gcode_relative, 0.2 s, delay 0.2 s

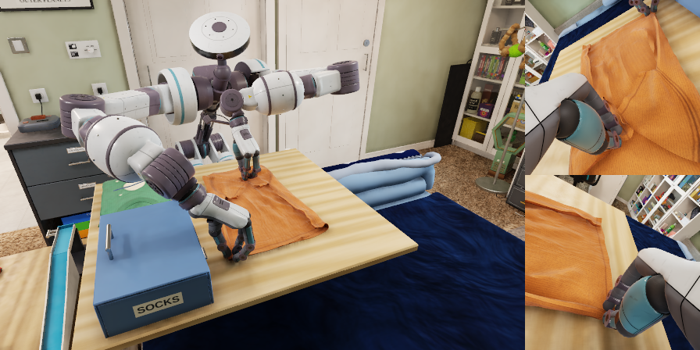R 902 -345 881, 1 0 -100, 58 81 0, 2, tips 22 44 153, 30 64 155, 6 70 154. L 568 -121 884, -6 -1 -100, -99 -8 6, 0, tips 21 -48 155, 30 -66 156, 6 -66 155. Base. Camera 1467 -595 1407, -76 46 -46, 53 85 -2

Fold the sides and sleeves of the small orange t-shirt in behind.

T1 G91 G1 X0.0 Y0.0 Z0.0 A0.0 B0.0 C0.0 S0.0
T1 M100 (thumb) 0.2 2.2 -0.4
T1 M100 (middle) 0.0 -2.5 0.1
T2 G91 G1 X0.0 Y0.0 Z0.0 A0.0 B0.0 C0.0 S0.4
T2 M100 (thumb) 1.7 -17.8 -5.7
T2 M100 (index) -0.7 10.5 -3.9
T2 M100 (middle) -0.1 2.0 -2.4
